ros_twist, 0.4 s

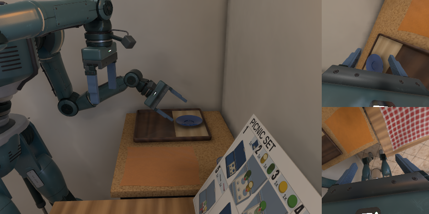R 408 -81 299, 0 0 -100, 0 -100 0, 110. L 539 305 105, 82 1 -57, -53 -36 -77, 79. Camera 719 -799 549, -20 91 -36, 98 21 -2

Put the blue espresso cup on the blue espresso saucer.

right_twist: {linear: {x: -0.003, y: 0.002, z: 0.141}, angular: {x: 0.00, y: 0.00, z: 0.00}}
right_gripper: {position: 0.110}
left_twist: {linear: {x: 0.131, y: -0.218, z: 0.061}, angular: {x: -0.85, y: 0.19, z: 0.17}}
left_gripper: {position: 0.079}
